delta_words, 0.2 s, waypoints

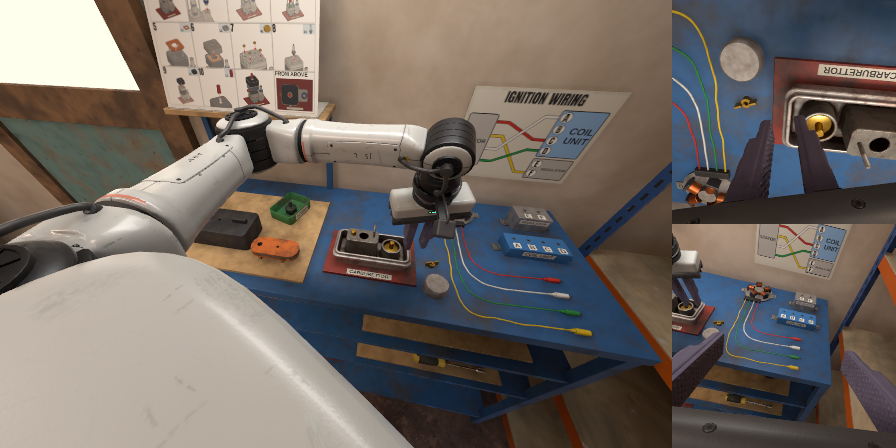R 398 136 -22, 14 50 86, 99 -5 -13, 128. L 177 385 353, 11 96 25, -99 12 -1, 23. Base. Head 42 43. Camera 494, 0 68 73, 100 0 0

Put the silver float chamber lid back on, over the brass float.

R right 0 L right 16 down 10 near 14 tipnear 5 ccw 8 open 40 B500500500
